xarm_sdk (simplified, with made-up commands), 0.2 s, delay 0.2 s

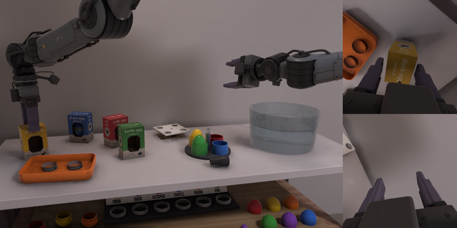R 474 -20 232, 93 28 -22, 28 -20 94, 64. L 452 620 100, -7 -3 -100, 92 39 -8, 63. Base. Camera -522 402 371, 95 -21 -25, -21 -98 0
right.set_servo_cartesian([474.4, -20.2, 232.2, 103.2, -15.3, 103.3])
right.set_gripper_position(581)
left.set_servo_cartesian([451.9, 619.8, 100.1, -175.4, -0.1, 113.1])
left.set_gripper_position(574)
base.move(0.0, 0.0, 0.0)

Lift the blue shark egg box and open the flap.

left.set_servo_cartesian([463.1, 609.1, 128.6, -175.3, -0.8, 109.1])
